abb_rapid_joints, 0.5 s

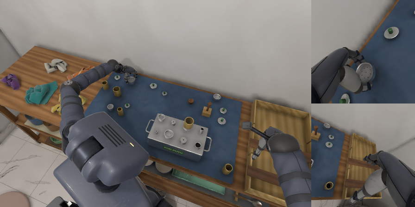R joints -14 127 26 113 101 -54 43, 509 -308 360, 0 0 -100, 100 0 0, 96, tips 15 -12 123, 21 106 124, 4 106 125, -13 107 122, -28 104 102. L joints 65 66 -76 62 93 -40 -12, 613 540 58, 0 0 -100, -100 6 0, 49, tips 15 -14 124, 24 -79 125, 6 -78 125, -9 -40 61, -21 -40 55. Torso joints 705. Base. Camera 33 -200 1029, 44 39 -81, 65 -76 -1
T_ROB_R: MoveAbsJ [-14.3,127.2,25.9,112.9,101.5,-53.5,43.4], vmax, fine, tool0;
T_ROB_R: g_MoveTo 96.0;
T_ROB_R: Set_thumb [14.9,-12.0,123.1];
T_ROB_R: Set_index [21.1,105.6,124.2];
T_ROB_R: Set_middle [3.9,106.3,125.3];
T_ROB_R: Set_ring [-12.5,106.7,121.6];
T_ROB_R: Set_little [-28.1,104.4,102.2];
T_ROB_L: MoveAbsJ [64.7,66.0,-76.1,62.3,92.6,-40.4,-11.6], vmax, fine, tool0;
T_ROB_L: g_MoveTo 49.0;
T_ROB_L: Set_thumb [15.3,-14.4,124.3];
T_ROB_L: Set_index [23.6,-78.6,125.2];
T_ROB_L: Set_middle [6.4,-78.2,125.0];
T_ROB_L: Set_ring [-9.5,-40.2,60.8];
T_ROB_L: Set_little [-20.5,-39.8,54.9];
Set_torso [705.3];
Set_base [0.0,0.0,0.0];

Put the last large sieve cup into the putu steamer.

T_ROB_R: MoveAbsJ [-14.4,127.3,25.8,112.9,101.4,-53.4,43.5], vmax, fine, tool0;
T_ROB_L: MoveAbsJ [72.3,73.0,-79.1,86.0,80.6,-46.7,7.5], vmax, fine, tool0;
T_ROB_L: g_MoveTo 34.0;
T_ROB_L: Set_thumb [16.2,-30.0,122.3];
T_ROB_L: Set_index [22.7,-70.8,124.3];
T_ROB_L: Set_middle [6.4,-70.4,123.2];
T_ROB_L: Set_ring [-9.5,-41.1,57.2];
T_ROB_L: Set_little [-20.6,-39.8,52.4];
